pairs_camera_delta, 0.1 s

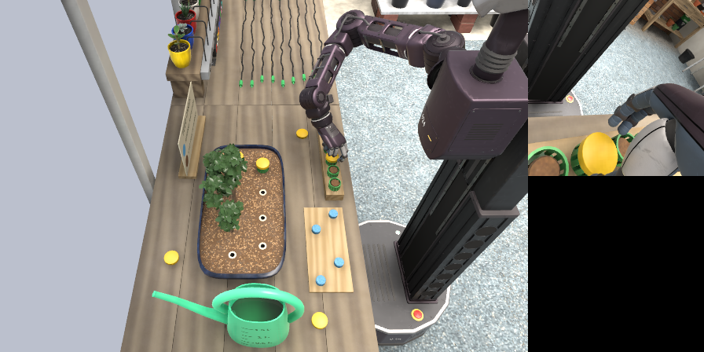R 222 -75 1271, 1 60 80, 70 57 -43, 49, tips 12 9 104, 20 70 105, 5 70 105, -8 34 55, -18 33 50. Base. Camera 1060, -1 -60 -80

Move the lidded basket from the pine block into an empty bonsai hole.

position x=+1 y=+6 z=+8 rotation rx=+0.4 ry=-0.3 rz=-0.4 grip=+1 thumb thumb_x=+0 thumb_y=+0 thumb_z=+0 index index_x=+0 index_y=+0 index_z=+0 middle middle_x=+0 middle_y=+0 middle_z=+0 ring ring_x=+0 ring_y=+0 ring_z=+1 little little_x=+0 little_y=+0 little_z=+0 | base forward=+0 left=+0 turn_left=+0.0
